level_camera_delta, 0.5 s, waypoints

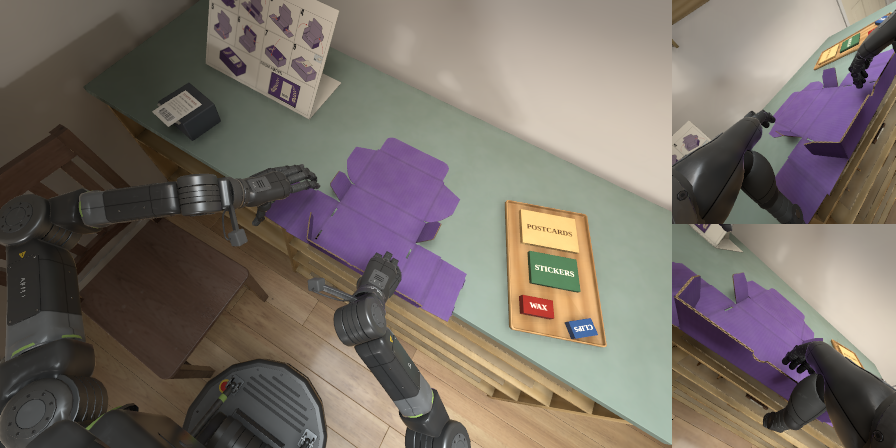R 120 748 192, 7 99 12, 48 -14 86, 78, tips 15 0 124, 21 93 125, 4 93 125, -13 94 122, -28 95 107. L -80 684 349, 24 96 14, -83 28 -49, 96, tips 15 36 107, 21 -129 107, 4 -130 108, -13 -131 104, -30 -123 85. Base. Camera 1602, 5 91 40, 100 -5 0

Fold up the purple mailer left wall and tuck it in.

R498446493499499500501t500500500i500500500m500500500r500499500l500500500 L456630467533461463500t499500500i500499500m500501500r500501501l500499498 B500500500
